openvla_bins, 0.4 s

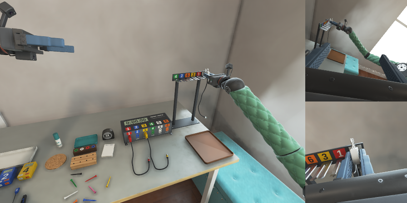R 338 -166 887, -32 -44 84, 95 -15 29, 18. L -253 -159 413, 95 -2 31, 30 21 -93, 110. Camera 643, 0 -88 -47

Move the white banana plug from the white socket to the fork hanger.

129 129 125 128 128 128 65 128 128 128 128 128 128 255
